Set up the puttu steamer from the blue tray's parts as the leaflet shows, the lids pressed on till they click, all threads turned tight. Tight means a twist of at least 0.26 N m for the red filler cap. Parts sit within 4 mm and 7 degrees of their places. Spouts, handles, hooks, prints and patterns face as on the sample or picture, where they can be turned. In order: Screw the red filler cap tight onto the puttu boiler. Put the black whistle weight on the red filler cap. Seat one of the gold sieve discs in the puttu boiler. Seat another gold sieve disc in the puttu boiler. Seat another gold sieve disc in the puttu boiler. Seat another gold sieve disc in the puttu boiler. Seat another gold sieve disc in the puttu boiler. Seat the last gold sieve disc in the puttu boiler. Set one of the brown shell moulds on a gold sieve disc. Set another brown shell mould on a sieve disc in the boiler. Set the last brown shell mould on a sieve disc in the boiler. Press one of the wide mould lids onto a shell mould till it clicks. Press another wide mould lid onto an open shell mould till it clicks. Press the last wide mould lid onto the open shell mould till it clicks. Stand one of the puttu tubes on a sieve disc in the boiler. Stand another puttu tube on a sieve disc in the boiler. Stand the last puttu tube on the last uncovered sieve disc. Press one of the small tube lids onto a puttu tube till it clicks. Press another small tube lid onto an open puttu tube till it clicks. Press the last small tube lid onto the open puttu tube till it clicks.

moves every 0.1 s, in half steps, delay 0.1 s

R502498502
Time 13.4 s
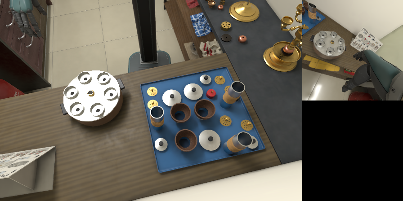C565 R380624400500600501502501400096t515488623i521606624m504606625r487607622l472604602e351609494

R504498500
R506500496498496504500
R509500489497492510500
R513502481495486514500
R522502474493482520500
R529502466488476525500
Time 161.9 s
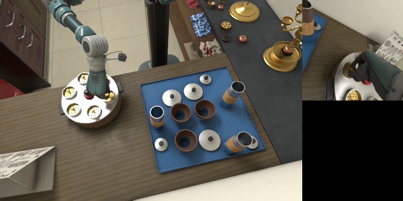C565 R441671342502600504481504402001t515534624i516556625m507545563r490543556l478541551e392619430

R500496502t500505499i500496499
Rt500499500i500501500
R502496502t500499500e500510504
R502494502t500498500i500501500
R502488502t500498500i500502500
R502478502t500495499i499507499m500500502r500499501l500499501
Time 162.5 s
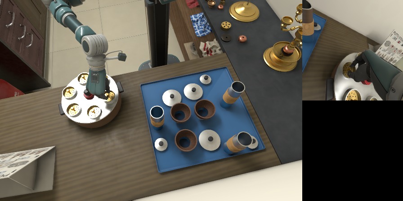C565 R441671342502600503481504402004t515532625i516558626m507545563r490543556l478541551e392620430

R508462501t500490499i499512499r500499502l501498503
R534440495t500486500i499516500m500499507r500498506l501498505
R563426489500502502500t500483500i500517500m500499504r500499504
R598434481t500482500i500517500m500499507r500499507
R620452475498502500500t500482500i500517500m500500506r500499505l500500502
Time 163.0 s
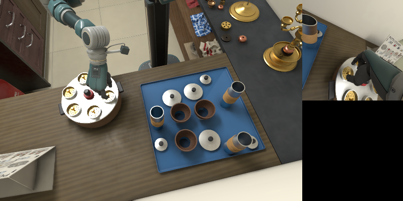C565 R449657340502600503480504402032t515514624i515578625m507544569r490541561l479539556e395614418

R630466472498502500500t500482500i500518500r500499503
R632472474t500483499i500516499r500500502l500500502
R634476474500502502500t500488499i500513498e586440394
R632478474l500500502e597444403
R634488474498502500500e605454413
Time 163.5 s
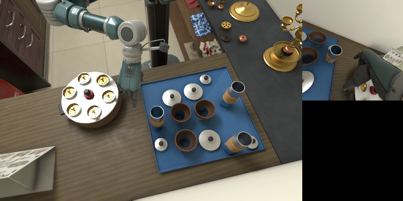C565 R484649332501600503478503402070t515489623i515604624m507544574r490541566l478539558e416599389

R632504476498502500500
R624532477498502500500
R610560478498502500500
R577588486
R543598493498502500500
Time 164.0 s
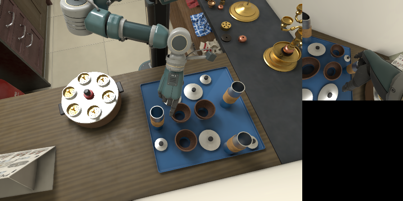C565 R516657325500600502477502403072t515488623i515606624m507544574r490541566l478539560e443597371

R516584499
R504558502498500500500
R500530502
R500514502
R502502502
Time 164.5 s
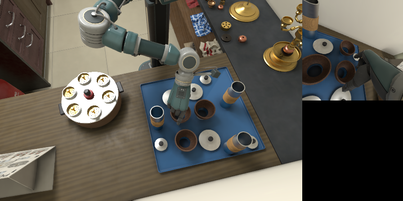C565 R519674324500600501476501403072t515488623i515606624m507544574r490541566l478539560e447604369

hold
hold
hold
Rt499493498i504504499
hold
Ri505504499
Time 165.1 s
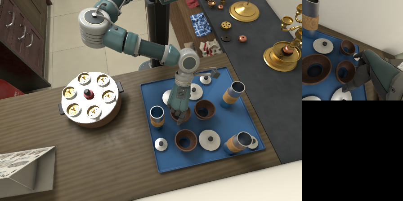C565 R519674324500600501476501403078t514483621i518609623m507544574r490541566l478539560e447604369

Rt500497499i504504499
Ri503504498
hold
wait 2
Ri500503499
hold
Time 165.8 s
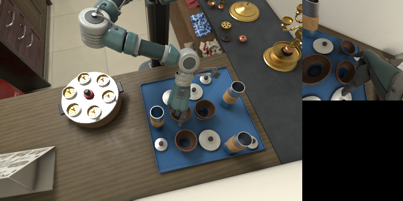C565 R519674324500600501476501403081t514480620i522610623m507544574r490541566l478539560e447604369

Ri500503499
Ri500503499
R502502502
R502512504
R500524506
R500530506
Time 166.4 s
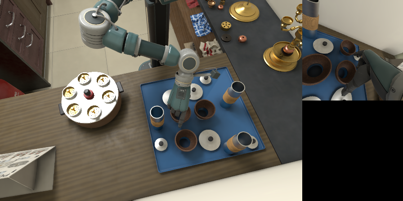C565 R519676324500600501476501403084t514480620i522614621m507544574r490541566l478539560e447605369

R500528504
R502522502e508506497
R502518502
hold
hold
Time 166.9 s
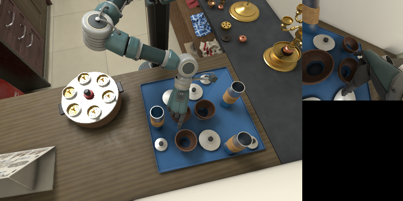C565 R519683324500600501476501403084t514480620i522614620m507544574r490541566l478539560e448607368

R500498502
hold
Rt501510504i493489504
Rt501512504i493487505
R502500502
R502502502t500507501
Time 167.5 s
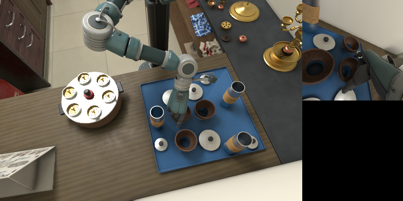C565 R519683324500600501476501403072t515488623i516606624m507544574r490541566l478539560e448607368

Rt500501500i500496500
Rt500509503i500493502m500500499r500500499l501500499
R500500504i500494501m500500498r500500498l501500498
R500498504t500511503i500497501m500500497r500500497
Rt500509502i500497501l500501498
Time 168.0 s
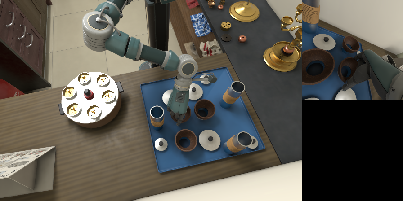C565 R519683324500600501476501403065t515491624i515598626m507544573r491541565l479539559e448607368

R502496502t500508502i500496501m500500498
R502490502
R502474502t500507502i500492502m500500499r499500498l500500499
R502456504
R502426504
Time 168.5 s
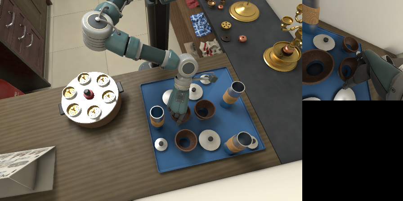C565 R519681324500600501476501403063t515494625i515600626m507544570r490541563l479540556e448606369

R502398502t500509502m500500498r500501499
R502378502
R500370504
R498366504t500510502i500491502l500500499e497442516
R492368503500502502500t500512502i500490502r500500499
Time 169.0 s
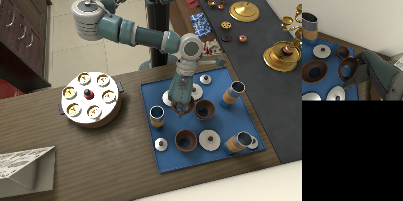C565 R519654324500600501476501403063t515493625i515598626m507544568r490541561l478540556e445595371

R468378504500506502500t500513502i500489502m500500499
R438396503500508500500t500514502i500488502r500500499l501501499
R404428503500508500500t500514502i500486502m500500499
R381460505500510500500t500515502i501485502m500500499r500501499
R371488507500510500500t500516502i501484502m500500499r500501499l500500499
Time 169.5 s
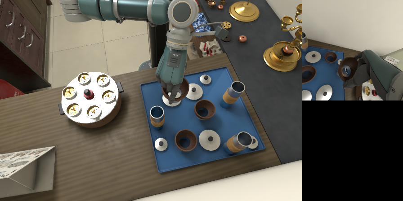C565 R503625325500600501471501404060t515495625i515597626m507544567r490541560l479541554e431587381

R371504507500510500500t500518502i501484502m500500499r500500498
R373518505500512500500t500519502i500483502m500500499r500500498l500500499
R373526505500512502500t500520502i500481502m500501498
R373530505500512502500t501521502i500480502l500501499
R373530507500512500500t501522502i500479502r500501499
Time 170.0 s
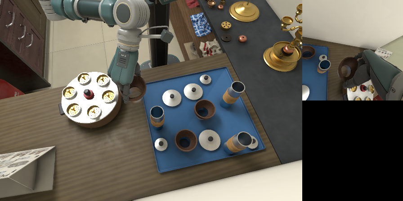C565 R472628325501600501462501408059t515496625i515596626m507544566r490542558l478541553e413596393

R375530507500512500500t501524502i501477502m500500499l500501499
R375532505500510502500
R375532505500510502500t501525502i501476502m500500499r500500499l500500499
R375530505500510500500
R373530507500510500500
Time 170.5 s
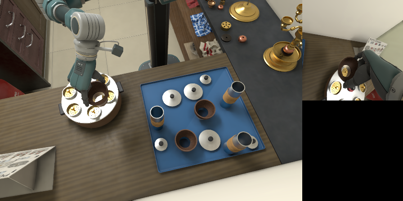C565 R434637326501600501452501412059t515496625i515596626m507545564r490543557l478542552e397612414

R375532505500510500500
R389538504498510500500
R407546505498508502500e491536537
R443548506
R478542502500502500500
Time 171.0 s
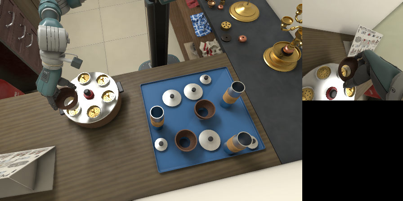C565 R407647327501600501445501416059t515496625i515596626m507545563r490542556l478542551e393618424

R496526502
R500510502
R502500502
hold
hold
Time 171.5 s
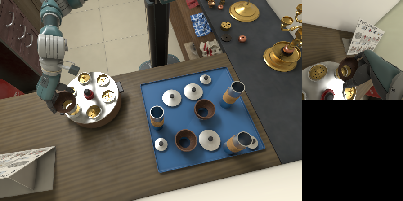C565 R403654327501600501445502417059t515496625i515596626m507545563r490542556l478542551e393620426

R504500502
R504502502500500502500
R506504502
R506506502500500502500
R504510502
